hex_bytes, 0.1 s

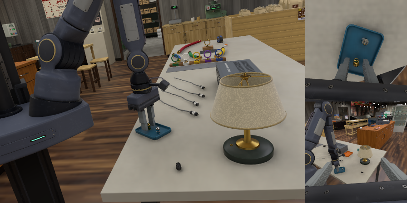R -377 -46 418, 88 17 44, 45 -5 -89, 110. L -70 358 800, 0 100 0, -61 0 -79, 29. Camera 1141, -5 33 94, 99 15 0

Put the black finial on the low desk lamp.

80080380680080080000080E80676C7FF7FC80CBB7
